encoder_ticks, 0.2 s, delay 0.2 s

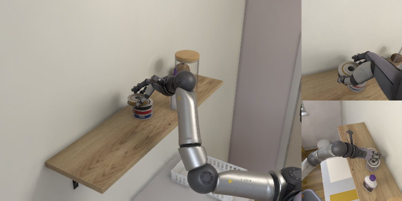R joints 95 -7 -139 86 -55 88 -157, 553 -406 86, 70 5 -71, 24 -96 16, 72, tips 18 6 105, 18 90 104, 3 91 105, -12 81 104. Torso joints 791. Camera 467 698 663, 3 -88 -47, -100 -3 -1
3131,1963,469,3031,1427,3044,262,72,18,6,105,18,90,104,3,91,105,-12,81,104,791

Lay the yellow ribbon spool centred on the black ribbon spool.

3162,1975,518,3013,1372,2989,253,57,15,16,105,18,90,104,3,91,105,-10,72,105,791
